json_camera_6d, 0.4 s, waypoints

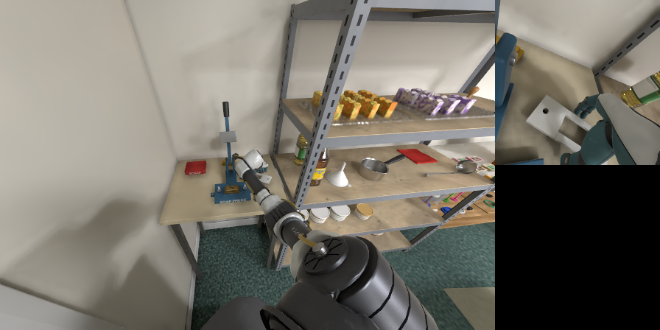R 52 62 935, -1 78 63, 38 -58 72, 69, tips 15 5 125, 24 89 125, 7 89 125, -10 40 59, -21 39 53. Base. Head -44 38. Camera 658, 1 -78 -63
{"arm": {"position": [0.052, 0.062, 0.935], "rotation": [-0.926, -0.243, 0.290, 0.378, -0.576, 0.725], "gripper": 0.069, "thumb": [0.015, 0.005, 0.125], "index": [0.024, 0.089, 0.125], "middle": [0.007, 0.089, 0.125], "ring": [-0.010, 0.040, 0.059], "little": [-0.021, 0.039, 0.053]}, "base": [0.000, 0.000, 0.000], "head": [-0.764, 0.662]}

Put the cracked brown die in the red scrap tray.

{"arm": {"position": [0.052, 0.055, 0.929], "rotation": [-0.926, -0.243, 0.290, 0.378, -0.576, 0.725], "gripper": 0.067, "thumb": [0.015, 0.005, 0.125], "index": [0.024, 0.088, 0.125], "middle": [0.007, 0.088, 0.125], "ring": [-0.010, 0.040, 0.063], "little": [-0.021, 0.039, 0.057]}, "base": [0.000, 0.000, 0.001], "head": [-0.763, 0.662]}
